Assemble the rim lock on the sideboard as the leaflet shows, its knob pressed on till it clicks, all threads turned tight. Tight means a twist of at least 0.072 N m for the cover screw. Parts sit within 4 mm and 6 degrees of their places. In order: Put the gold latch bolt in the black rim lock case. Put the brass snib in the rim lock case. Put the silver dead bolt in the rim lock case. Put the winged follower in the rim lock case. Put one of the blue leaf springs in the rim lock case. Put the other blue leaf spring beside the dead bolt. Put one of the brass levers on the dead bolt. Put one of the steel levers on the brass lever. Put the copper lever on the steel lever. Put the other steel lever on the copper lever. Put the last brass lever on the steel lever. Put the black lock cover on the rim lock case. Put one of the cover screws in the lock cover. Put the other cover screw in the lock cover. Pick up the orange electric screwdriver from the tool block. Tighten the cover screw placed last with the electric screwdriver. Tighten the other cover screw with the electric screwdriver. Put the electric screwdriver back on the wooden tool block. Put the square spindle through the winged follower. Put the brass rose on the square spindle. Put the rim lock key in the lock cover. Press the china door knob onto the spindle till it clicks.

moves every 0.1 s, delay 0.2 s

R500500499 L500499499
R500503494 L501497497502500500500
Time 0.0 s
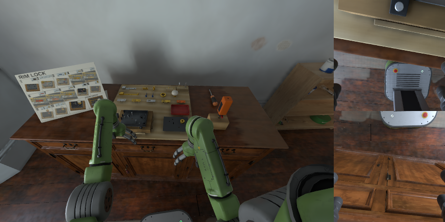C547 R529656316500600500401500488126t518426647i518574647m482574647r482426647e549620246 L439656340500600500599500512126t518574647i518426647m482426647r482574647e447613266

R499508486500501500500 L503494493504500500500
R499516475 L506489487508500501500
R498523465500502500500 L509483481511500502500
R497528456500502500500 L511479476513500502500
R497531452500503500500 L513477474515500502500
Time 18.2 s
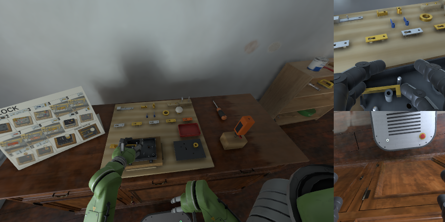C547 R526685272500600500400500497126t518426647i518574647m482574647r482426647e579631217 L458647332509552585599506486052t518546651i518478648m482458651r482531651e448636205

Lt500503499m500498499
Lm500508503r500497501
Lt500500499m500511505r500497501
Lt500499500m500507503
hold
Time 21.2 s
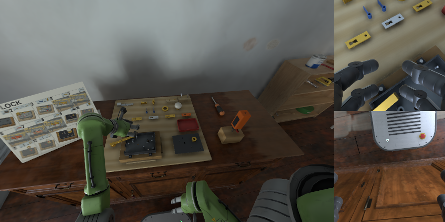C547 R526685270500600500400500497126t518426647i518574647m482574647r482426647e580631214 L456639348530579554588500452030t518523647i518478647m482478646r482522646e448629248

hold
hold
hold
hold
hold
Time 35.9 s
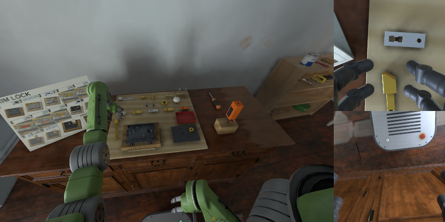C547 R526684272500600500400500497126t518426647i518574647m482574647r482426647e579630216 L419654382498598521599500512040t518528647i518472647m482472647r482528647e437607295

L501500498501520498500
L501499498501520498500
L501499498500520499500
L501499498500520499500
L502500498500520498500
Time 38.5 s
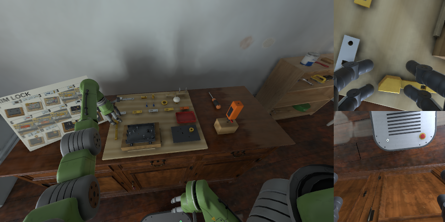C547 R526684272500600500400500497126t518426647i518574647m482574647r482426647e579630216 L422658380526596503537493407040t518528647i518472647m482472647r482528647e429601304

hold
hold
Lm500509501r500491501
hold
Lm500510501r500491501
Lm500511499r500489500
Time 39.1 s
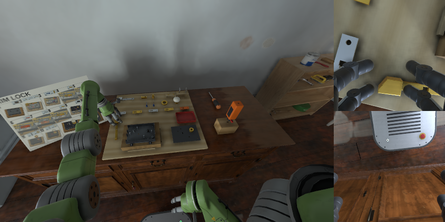C547 R526684272500600500400500497126t518426647i518574647m482574647r482426647e579630216 L422659380526596503537493407040t518528647i518472647m482474647r482526647e429601304

Lm500513498r500488499
Lr500488498
Lm500513497r500488497
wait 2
L501499499
L501497499
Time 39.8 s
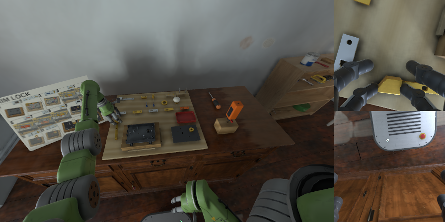C547 R526684272500600500400500497126t518426647i518574647m482574647r482426647e579630216 L422659380526597503537493407040t518528647i518472647m482478650r482522650e429601305

L501493499
L500490498
L500487498
L500487498
hold
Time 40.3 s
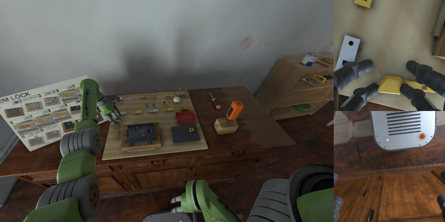C547 R526684271500600500400500497126t518426647i518574647m482574647r482426647e579630216 L422656380526596503537493407040t518528647i518472647m482478650r482522650e429600304

L500496499
hold
hold
L501490499
L501480499
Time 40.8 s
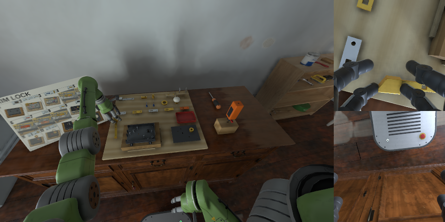C547 R526684271500600500400500497126t518426647i518574647m482574647r482426647e579630216 L422654380526596503537493407040t518528647i518472647m482479650r482522650e429599304

Re499499500 L501470499e499490503
L501467498e499488502
L503470495500495499500e500492498
Re499502500 L506478492500489498500e503495490
L509490489501484498500
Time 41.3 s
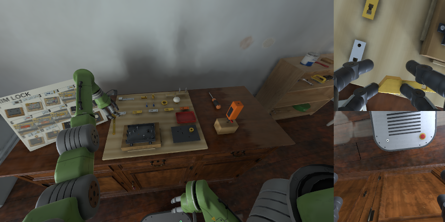C547 R526685271500600500400500497126t518426647i518574647m482574647r482426647e579630216 L422642380526596504538494408040t518528647i518472647m482479650r482523650e429596305

L510495489501482498500
L511499488501481498500
L511499488501481498500
L511500488501480498500
L511499488501480498500
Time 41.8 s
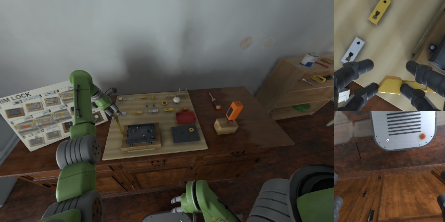C547 R526685272500600500400500497126t518426647i518574647m482574647r482426647e579631216 L427639375526595514563494423040t518528647i518472647m482479650r482523650e432598296

L511500488502481498500
L511499488502481498500
Re500499500 L511500488501481498500e510515480
L511499488501481498500
L511500488501481498500
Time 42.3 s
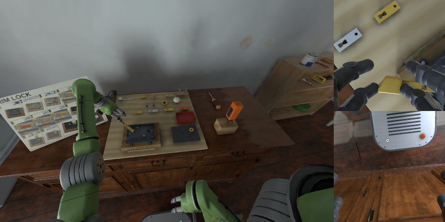C547 R526685272500600500400500497126t518426647i518574647m482574647r482426647e579631216 L432639371523594525584494446040t518528647i518472647m482479650r482523650e437605284

L511499488502480498500
L511500488502480498500
L511500488501481498500
L511500488501481498500
L512499489501481498500
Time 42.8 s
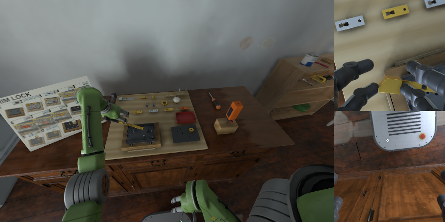C547 R526685272500600500400500497126t518426647i518574647m482574647r482426647e579630216 L437639365515592535597492479040t518528647i518472647m482479650r482523650e442611274

L511499489502482498500
L509500490501484498500
L506504492501488499500
L504507495501493499500
L502506497500497499500
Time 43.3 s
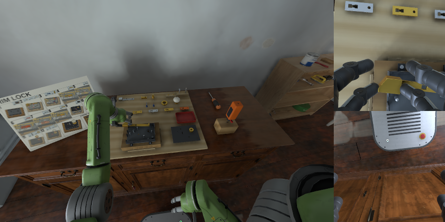C547 R526685272500600500400500497126t518426647i518574647m482574647r482426647e579630217 L442639360506591541599489511040t518528647i518472647m482479650r482523650e447614265

hold
L500499500500500500500
hold
hold
L500502498501499500500
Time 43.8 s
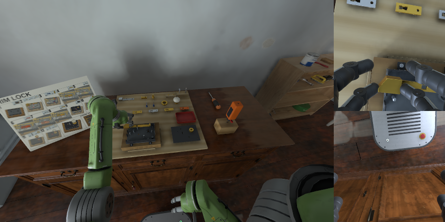C547 R526685272500600500400500497126t518426647i518574647m482574647r482426647e579630217 L443641359503591542598488518040t518528647i518472647m482479650r482523650e447615263

L500506498502499499500
L500507498
L500505498
L500502499500499500500
L500500498500497500500
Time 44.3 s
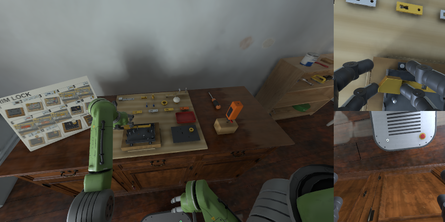C547 R526685272500600500400500497126t518426647i518574647m482574647r482426647e579630217 L443644359504590543597487518040t518528647i518472647m482479650r482523650e447617262

L500499498500497500500
L500499497500497500500
hold
L500500498499498500500
L500501500496499499500
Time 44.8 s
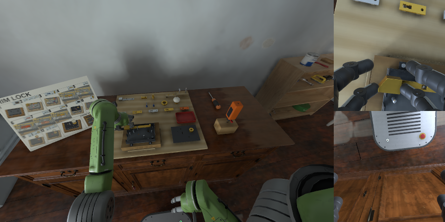C547 R526685272500600500400500497126t518426647i518574647m482574647r482426647e579630217 L443644358501590543597488523040t518528647i518472647m482479650r482523650e448617261

L500501501493500499500
L500502502493501499500
L500502502493500499500
L499501502493500499500
L499501501493501499500
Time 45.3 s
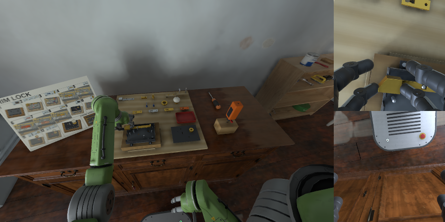C547 R526685272500600500400500497126t518426647i518574647m482574647r482426647e579630216 L443645359502594535596489524040t518528647i518472647m482479650r482523650e448615265

L499503500496500499500
L500506500
L500507499
L500507499500500499500
hold
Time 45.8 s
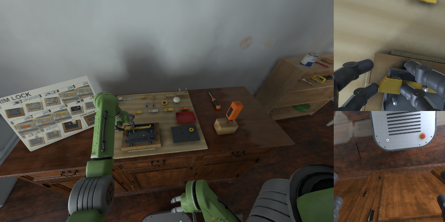C547 R526685272500600500400500497126t518426647i518574647m482574647r482426647e579630216 L443648360503596527596490525040t518528647i518472647m482479650r482523650e447612270

L500501499
L500499499
hold
Lm500509498r500491498
Lm500503499r500497499
Lt500501500i500499500m500499500r500501500
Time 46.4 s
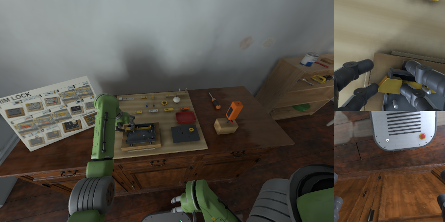C547 R526685272500600500400500497126t518426647i518574647m482574647r482426647e579630217 L443649360504596527596489525040t518528647i518472647m482479650r482523650e447613270

Lt500502500i500498500m500499500
Lt500503500i500497500m500498500r500501500
Lt500503500i500497500m500498499r500502499
L500500499m500497499r500503499
Lt500499500i500499500
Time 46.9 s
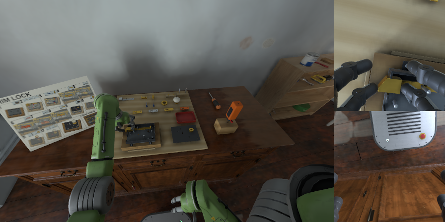C547 R526685272500600500400500497126t518426647i518574647m482574647r482426647e579630217 L443649360504596527596489525045t518530647i518470647m482476650r482525650e447613270

Lt500498500i500502500m500496499r500503498
Lt500496500i500504500m500496498r500503498
L500499499m500498498r500502498
L500498499r500500499
L500496499
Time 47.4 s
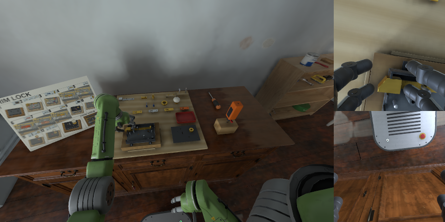C547 R526685272500600500400500497126t518426647i518574647m482574647r482426647e579630217 L443649360504596527596489525042t518529647i518471647m482472648r482528648e447613270

L500492499m500501500e500499502
L500488499e500497502
L500484499e500494503
L500483499e500492504
L500488499
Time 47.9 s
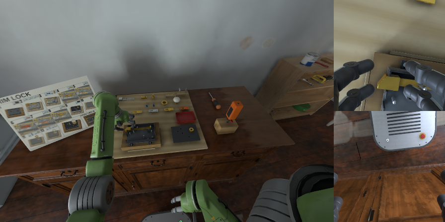C547 R526685272500600500400500497126t518426647i518574647m482574647r482426647e579630217 L443646360504596527596489525039t518527647i518472647m482472647r482528647e447612270

hold
hold
hold
B503500500
B514500499
B528500499
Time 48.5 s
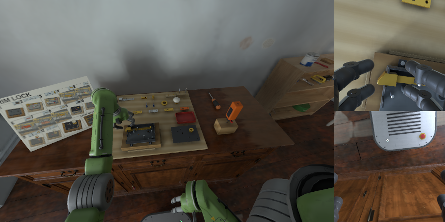C547 R526685272500600500400500497126t518426647i518574647m482574647r482426647e579630217 L443642360504596527596489525039t518527647i518472647m482473647r482528647e447610271

B540500499
B546500499
B545500498
B537500499
B523500499
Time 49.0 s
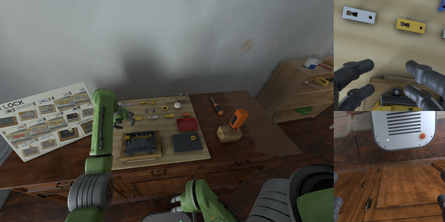C547 R526685272500600500400500497126t518426647i518574647m482574647r482426647e579631214 L443643360504596527596489525039t518527647i518472647m482473647r482528647e447610269

hold
hold
hold
hold
hold
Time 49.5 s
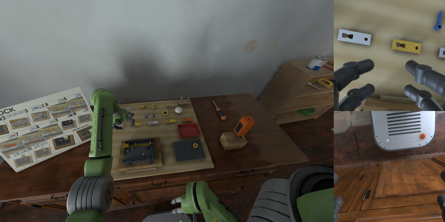C547 R526685271500600500400500497126t518426647i518574647m482574647r482426647e580630217 L443642359504596528596489525039t518527647i518472647m482473647r482528647e447610270

hold
hold
hold
hold
L502499504501500501500t500501500i500499500m500499500r500501500
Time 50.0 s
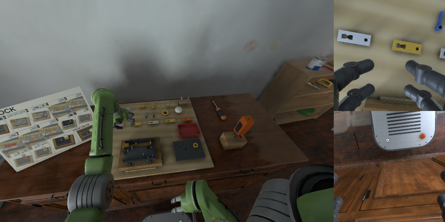C547 R526685271500600500400500497126t518426647i518574647m482574647r482426647e579630215 L443643359504596527596489525039t518527647i518472647m482473647r482528647e447610270

L505502515502501501500t500505500i500495500m500495500r500504500
L508506529504502502500
L510507538505502503500
L512508545506503504500
L514508547507503504500
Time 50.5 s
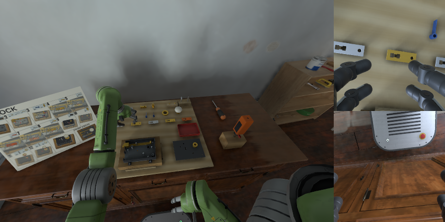C547 R526685272500600500400500497126t518426647i518574647m482574647r482426647e579630217 L445644368503595530597490523047t518532647i518469647m482469647r482531647e447610276

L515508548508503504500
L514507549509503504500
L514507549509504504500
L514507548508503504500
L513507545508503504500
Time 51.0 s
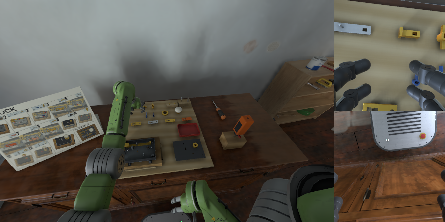C547 R526685272500600500400500497126t518426647i518574647m482574647r482426647e579630217 L452649393498592540598495517049t518532647i518468647m482468647r482532647e451608291

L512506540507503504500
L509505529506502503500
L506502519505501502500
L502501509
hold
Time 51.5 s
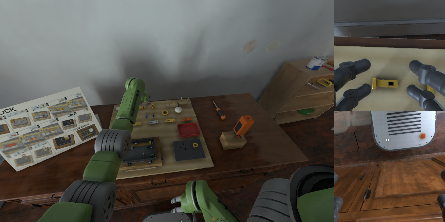C547 R526685271500600500400500497126t518426647i518574647m482574647r482426647e579630216 L458652413494587548599500512049t518532647i518468647m482468647r482532647e455601305

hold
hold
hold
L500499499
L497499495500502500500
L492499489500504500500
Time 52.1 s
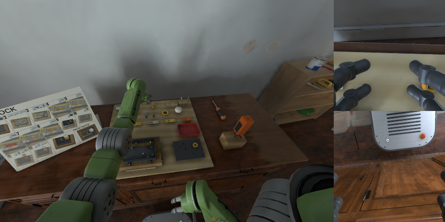C547 R526685272500600500400500497126t518426647i518574647m482574647r482426647e579630216 L458652415494586550599500512049t518532647i518468647m482468647r482532647e456601307

L484501480500506500500
L478501473500508500500
L477502471500509500500
L481501477499507500500e488516481
L488501485499504500500e493510490
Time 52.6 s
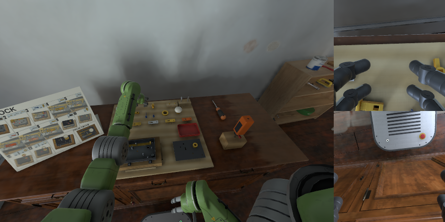C547 R526685271499600500400499497126t518426647i518574647m482574647r482426647e579630216 L454653410497586551600500506049t518532647i518468647m482468647r482532647e452607300

Le497503496
hold
hold
hold
L499506498
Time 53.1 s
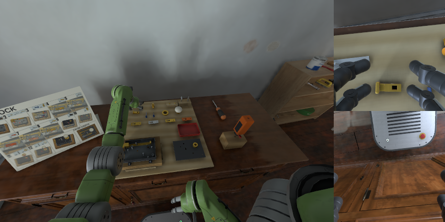C547 R526685272500600500400500497126t518426647i518574647m482574647r482426647e579630216 L448653402501586550600500497049t518532647i518468647m482468647r482532647e449611295

L499513498
L499516498
L500513499
L500508499500500499500
L500503499
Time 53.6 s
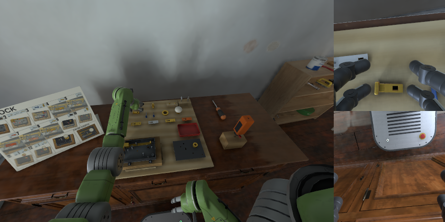C547 R526685272500600500400500497126t518426647i518574647m482574647r482426647e579630216 L448657402501587550600500497049t518532647i518468647m482468647r482532647e449613294

hold
hold
Lm500508500r500491500
Lm500507501r500493501
Lm500507500r500493500
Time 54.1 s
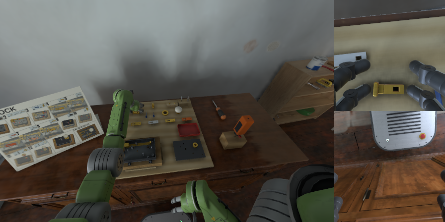C547 R526685272500600500400500497126t518426647i518574647m482574647r482426647e579630216 L448659402502587550600499497049t518532647i518468647m482468647r482532647e448613294

Lm500507500r500492500
Lm500508500r500491499
Lm500508499
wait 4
L500496499
L500491499
L500481499
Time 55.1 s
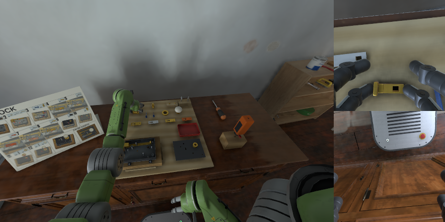C547 R526685272500600500400500497126t518426647i518574647m482574647r482426647e579630216 L448659402502587550600499497049t518532647i518468647m482473648r482527648e448613294

L500474496
L499472483502499500500
L500476468503499500500
L500481455503498500500
L500485448504497500500e502521455
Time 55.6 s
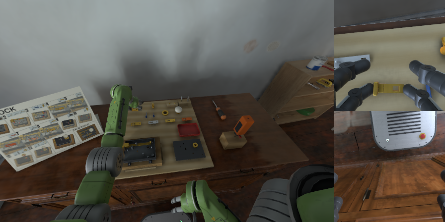C547 R526685271500600500400500497126t518426647i518574647m482574647r482426647e579630216 L448651401502586550600499497049t518532647i518468647m482473648r482527649e448612292

L500489445504497500500e502521450
L500491446504497500500e502517449
L500491446504497500500e502513449
Re500500500 L500493446503497500500e502513448
Re500499500 L500494445503497501500e501511447
